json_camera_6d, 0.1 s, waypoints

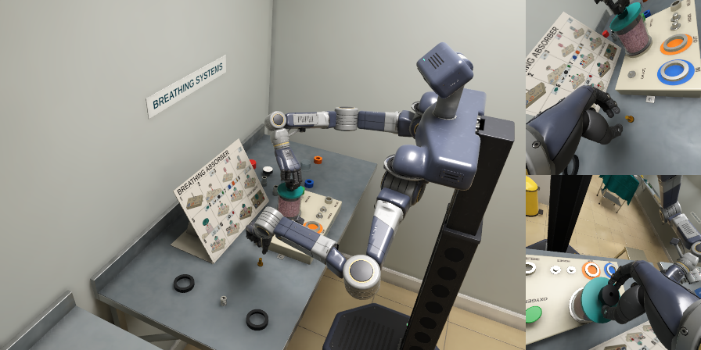R 104 29 1598, -3 83 56, 46 51 -73, 39, tips 15 17 125, 24 72 125, 6 70 125, -10 40 66, -21 39 60. L 1 242 1432, -3 83 56, 24 55 -80, 20, tips 15 -30 124, 24 -64 125, 6 -64 125, -10 -40 66, -21 -39 59. Base. Camera 1928, 3 -83 -56
{"right": {"position": [0.104, 0.029, 1.598], "rotation": [0.889, -0.236, 0.393, 0.457, 0.511, -0.728], "gripper": 0.039, "thumb": [0.015, 0.017, 0.125], "index": [0.024, 0.072, 0.125], "middle": [0.006, 0.070, 0.125], "ring": [-0.010, 0.040, 0.066], "little": [-0.021, 0.039, 0.060]}, "left": {"position": [0.001, 0.242, 1.432], "rotation": [0.971, -0.110, 0.212, 0.237, 0.550, -0.801], "gripper": 0.020, "thumb": [0.015, -0.030, 0.124], "index": [0.024, -0.064, 0.125], "middle": [0.006, -0.064, 0.125], "ring": [-0.010, -0.040, 0.066], "little": [-0.021, -0.039, 0.059]}, "base": [0.000, 0.000, 0.000]}

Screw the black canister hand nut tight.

{"right": {"position": [0.105, 0.029, 1.599], "rotation": [0.996, 0.070, -0.050, -0.081, 0.558, -0.826], "gripper": 0.035, "thumb": [0.015, 0.023, 0.124], "index": [0.024, 0.070, 0.125], "middle": [0.006, 0.068, 0.125], "ring": [-0.010, 0.040, 0.066], "little": [-0.021, 0.039, 0.060]}, "left": {"position": [0.000, 0.241, 1.433], "rotation": [0.969, -0.113, 0.218, 0.244, 0.544, -0.803], "gripper": 0.019, "thumb": [0.015, -0.030, 0.124], "index": [0.024, -0.065, 0.125], "middle": [0.006, -0.064, 0.125], "ring": [-0.010, -0.040, 0.066], "little": [-0.021, -0.039, 0.060]}, "base": [0.000, 0.000, 0.000]}
